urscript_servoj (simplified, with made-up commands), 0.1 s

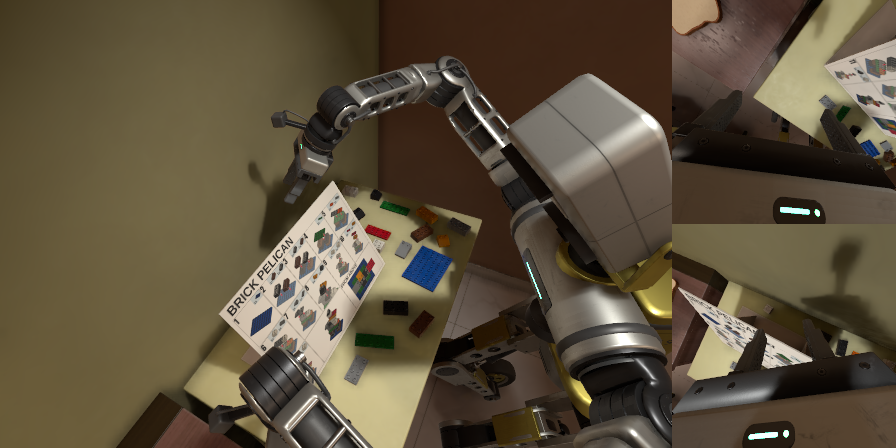R joints 135 44 -115 90 -78 68 33, 561 -220 345, 56 10 -82, 18 -98 0, 52. L joints 111 39 -97 81 -75 99 -138, 504 219 239, 0 0 -100, 0 -100 0, 110. Torso joints 299. Base. Camera 397 352 851, 9 -67 -73, -100 -4 -8
right: servoj([2.3521, 0.7651, -2.0111, 1.5699, -1.3542, 1.1898, 0.5776])
right: rq_move(135)
left: servoj([1.9368, 0.6808, -1.6889, 1.4078, -1.3091, 1.7289, -2.4098])
left: rq_move(0)
set_torso([0.299])
set_base([0.000, 0.000, 0.0000])

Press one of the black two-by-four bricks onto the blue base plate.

right: servoj([2.3504, 0.7659, -2.0115, 1.5685, -1.3546, 1.1880, 0.5759])
left: servoj([1.9361, 0.6783, -1.6894, 1.4055, -1.3100, 1.7282, -2.4101])
set_base([-0.003, 0.000, -0.0338])
